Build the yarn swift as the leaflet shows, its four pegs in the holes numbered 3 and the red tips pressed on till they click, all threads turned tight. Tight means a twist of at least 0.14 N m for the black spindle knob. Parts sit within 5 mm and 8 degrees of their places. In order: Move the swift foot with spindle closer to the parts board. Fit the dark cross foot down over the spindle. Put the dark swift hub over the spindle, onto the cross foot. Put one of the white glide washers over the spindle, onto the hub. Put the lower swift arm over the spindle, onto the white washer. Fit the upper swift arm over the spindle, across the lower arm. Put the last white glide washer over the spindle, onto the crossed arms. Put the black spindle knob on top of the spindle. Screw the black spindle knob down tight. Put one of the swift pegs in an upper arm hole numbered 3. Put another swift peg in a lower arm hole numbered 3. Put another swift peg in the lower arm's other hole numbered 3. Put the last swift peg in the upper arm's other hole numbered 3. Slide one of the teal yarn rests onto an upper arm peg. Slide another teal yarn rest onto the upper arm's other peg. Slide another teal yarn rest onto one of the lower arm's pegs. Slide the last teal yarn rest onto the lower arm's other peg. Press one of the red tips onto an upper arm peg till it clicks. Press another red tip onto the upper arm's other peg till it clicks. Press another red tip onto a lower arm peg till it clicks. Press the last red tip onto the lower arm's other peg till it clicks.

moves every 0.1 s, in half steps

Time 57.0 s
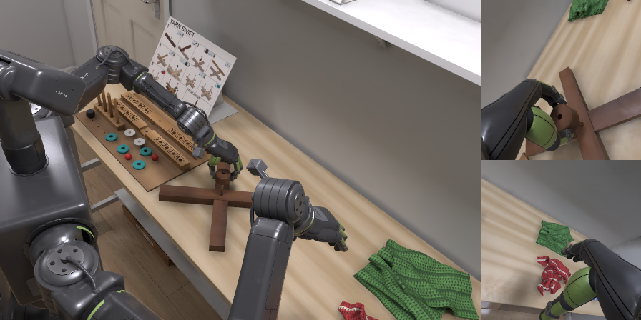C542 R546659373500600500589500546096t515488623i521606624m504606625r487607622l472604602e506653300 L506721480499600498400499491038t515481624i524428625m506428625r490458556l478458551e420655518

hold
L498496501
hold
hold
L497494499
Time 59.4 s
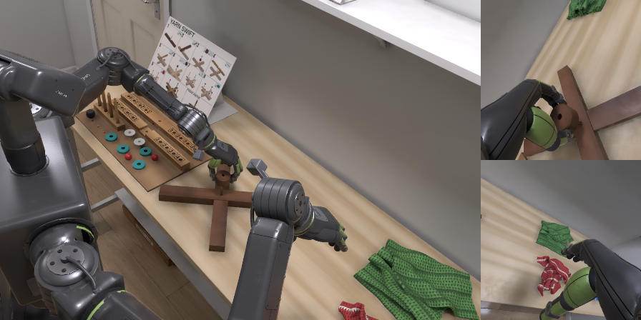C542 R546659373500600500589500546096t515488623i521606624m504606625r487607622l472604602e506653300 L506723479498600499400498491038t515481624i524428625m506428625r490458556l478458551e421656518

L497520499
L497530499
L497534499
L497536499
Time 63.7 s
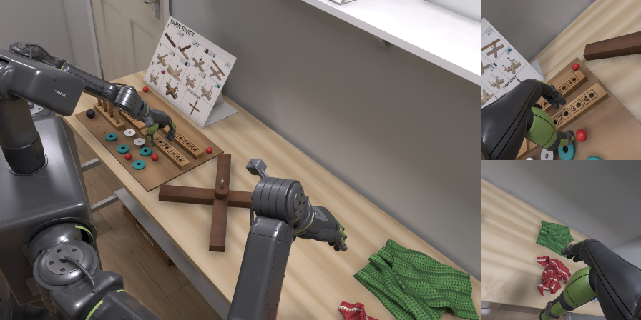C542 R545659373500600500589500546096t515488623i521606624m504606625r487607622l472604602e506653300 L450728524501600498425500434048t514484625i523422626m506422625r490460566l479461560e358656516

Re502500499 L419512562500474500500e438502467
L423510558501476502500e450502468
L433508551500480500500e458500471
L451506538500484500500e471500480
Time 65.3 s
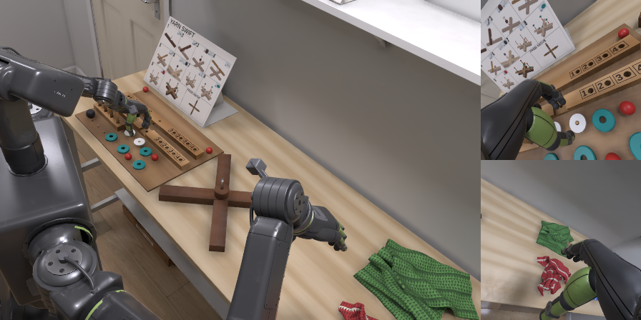C542 R545659373500600500589500546096t515488623i521606624m504606625r487607622l472604602e506653300 L430731540501600498441499419048t514484625i523422626m506422625r490460566l479461560e345656508

L497508497t501494500i500507500m500506500
L497520497i500511500m500511500
L497528497500498500500t500494500i500506500m500507500
L497532497t500494500i500505500m500506500
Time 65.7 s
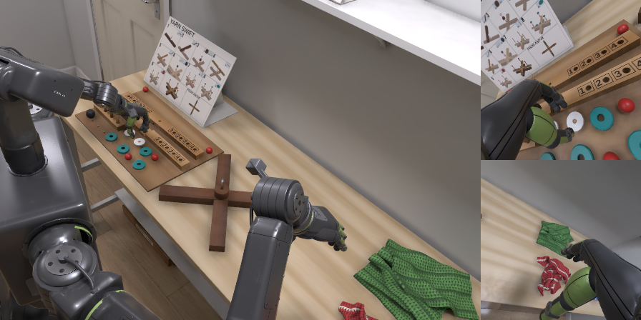C542 R545659373500600500589500546096t515488623i521606624m504606625r487607622l472604602e506653300 L430735540501600498441499419034t515479625i523430626m506430626r490460566l479461560e346656509

L497532499t500495500
L499526498t500496499i500504499m500502499r500500499l500500499
L499518498t501492498i500505499m500505499r500500497l500499498
L499510498t500505500i500494500m500494500r500500499l501500500
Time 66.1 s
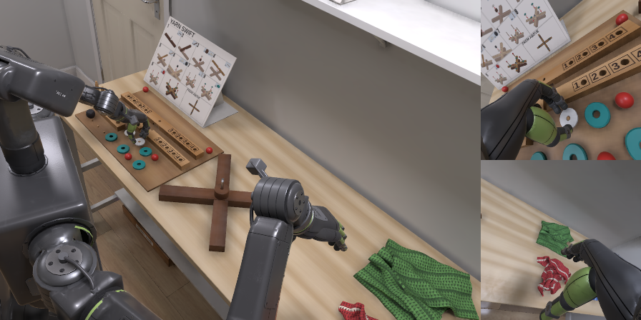C542 R545659373500600500589500546096t515488623i521606624m504606625r487607622l472604602e506653300 L429741540501600498442499419024t515473624i523434625m506433625r490460565l478461559e348657510

L500504500t500512500i500488500m500488500r500500501
Ll500500501
Lr500500501
L499498498i500496500
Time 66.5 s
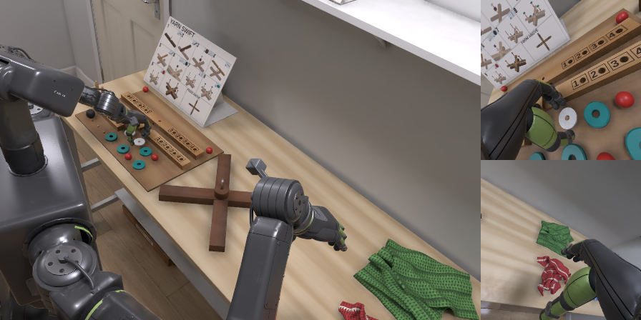C542 R545659373500600500589500546096t515488623i521606624m504606625r487607622l472604602e506653300 L429742540501600498442499419046t515484624i523424625m506422625r490460566l479461560e349657511

Li501497500
Li501497500
L503498501i501497500
L504498505
L507498506
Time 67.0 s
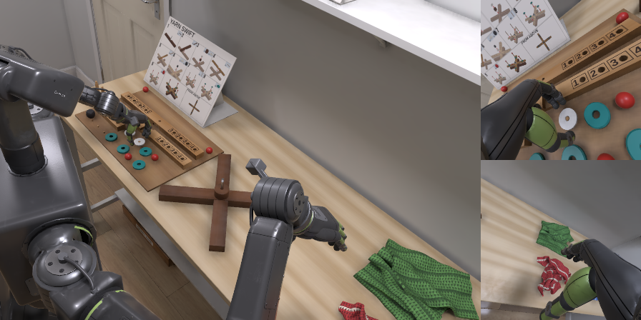C542 R545659373500600500589500546096t515488623i521606624m504606625r487607622l472604602e506653300 L430742540501600498442499419048t515485624i524423625m506421625r490460566l478461560e349657511

L507498506i500497500
L507498506i500496501
L507498506
hold
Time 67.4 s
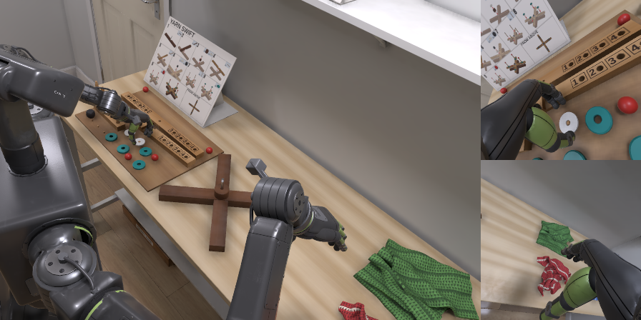C542 R545659373500600500589500546096t515488623i521606624m504606625r487607622l472604602e506653300 L431742542501600498442499419049t515485624i524421626m506421625r490460566l478461560e351657512

hold
L497500497
L493500494
L490498492i500499500
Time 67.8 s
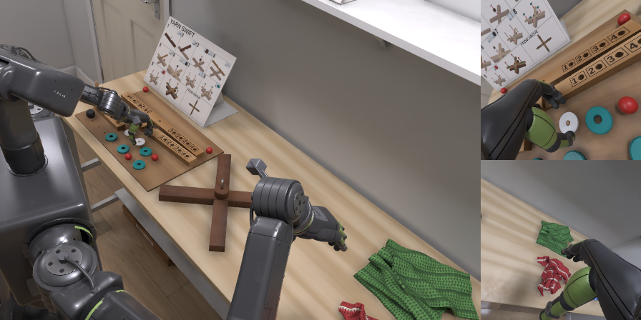C542 R545659373500600500589500546096t515488623i521606624m504606625r487607622l472604602e506653300 L431742541501600498442499419050t515485624i524419626m506421625r490460566l478461560e350657512

L490498492i500502499
L492502493
L497508495
L501510497i500501500
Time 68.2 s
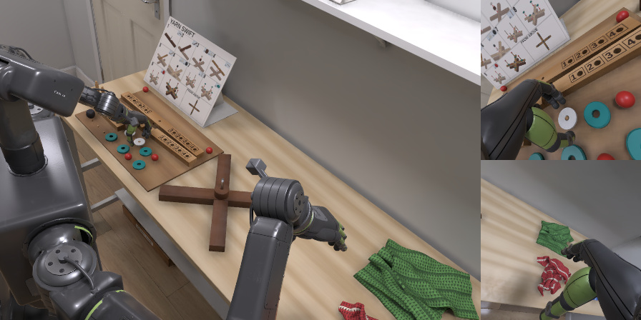C542 R545659373500600500589500546096t515488623i521606624m504606625r487607622l472604602e506653300 L430743540501600498442499419049t515485624i524421625m506421625r490460566l478461560e349657511

L500508500
L500504500
L499502498
hold
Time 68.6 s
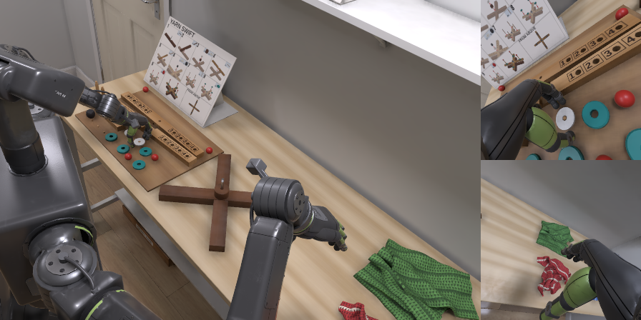C542 R545659373500600500589500546096t515488623i521606624m504606625r487607622l472604602e506653300 L430745540501600498442499419049t515485624i524422625m506421625r490460566l478461560e350657512

hold
hold
Lt500495500i500505500m500504500
hold
Lm500504500
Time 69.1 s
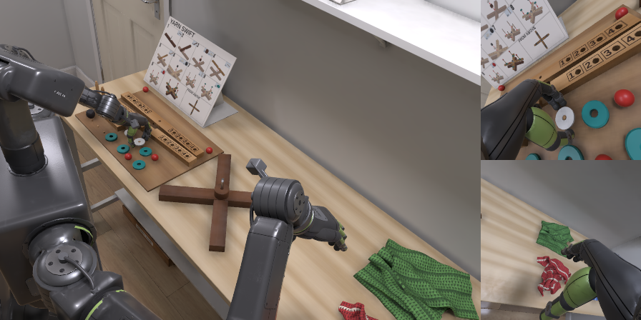C542 R545659373500600500589500546096t515488623i521606624m504606625r487607622l472604602e506653300 L430745540501600498442499419041t515481624i524426625m506425625r490460566l478461560e350657512

Lt500496500i500504500m500504500
Li500504500m500504500
Lt500497500i500504500m500504500
Lt500496500i500504500m500504500
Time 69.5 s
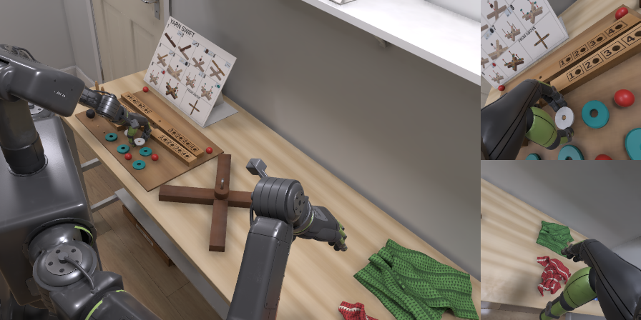C542 R545659373500600500589500546096t515488623i521606624m504606625r487607622l472604602e506653300 L430745540501600498442499419034t515479624i524430625m506429625r490460566l478461560e350657512

Lt500501500i500499500m500504500
Lm500501500
Lt500495499i499503499r500500499
Lt501488498i499506499m500502499r500500497l501500497
Lt500490498i499505499
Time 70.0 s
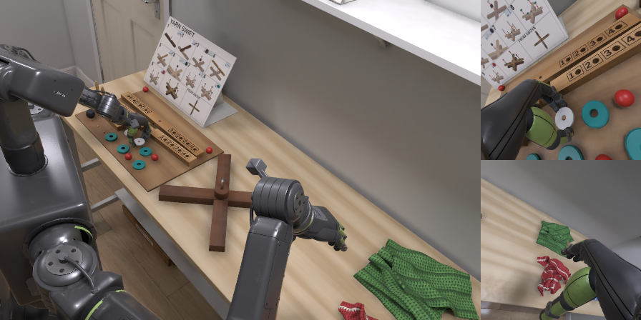C542 R545659373500600500589500546096t515488623i521606624m504606625r487607622l472604602e506653300 L430745540501600498442499419033t515478624i524430625m506430625r490460565l478461559e350657512

Lt500491499m500504499r500500497
Lt500491498i500505499r500500497l501500497
hold
Lt501489498i499506499m500505499r500500497
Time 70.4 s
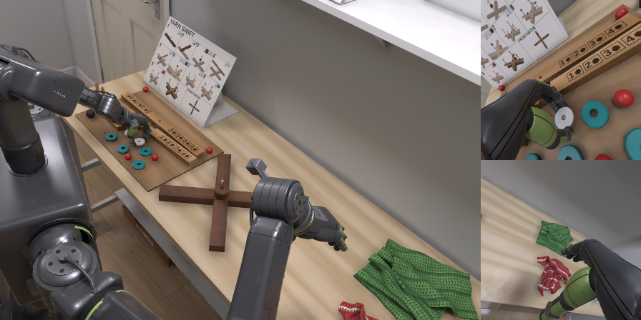C542 R545659373500600500589500546096t515488623i521606624m504606625r487607622l472604602e506653300 L430745540501600498442499419032t515477624i524431625m506430625r490460561l479461555e350657512

Lr500500497l500500498
L500488500l500500498
L498474501m500505498r500499497l500500498
L504454494t500488498l500499498
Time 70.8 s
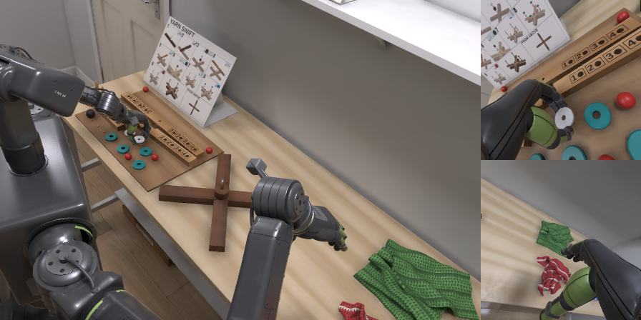C542 R546659373500600500589500546096t515488623i521606624m504606625r487607622l472604602e506653300 L430742541501600498442499419032t516477624i523431625m506431625r490460558l479461553e349657511

L513434485
L531426472500506500500i500506499r500499499
L550432459500514500500t501487497i500507499m500506498l500499499
L564442448500518500500t501486497r499499499
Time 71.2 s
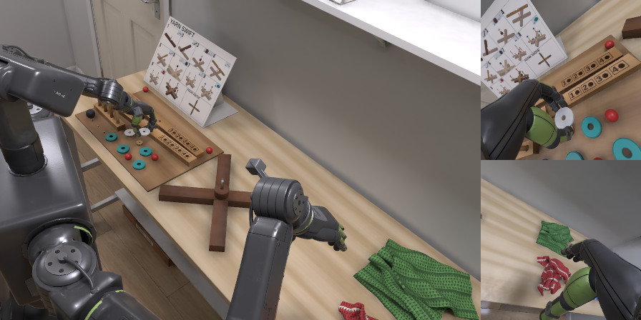C542 R545659373500600500589500546096t515488623i521606624m504606625r487607622l472604602e506653300 L438727534501600498437500423031t515477624i524431625m506430625r490459557l478459551e348656510

L571448445500516500500r499499499l500499499
L574452441500516500500r499499499
L575460439500514500500
L576470436500516500500
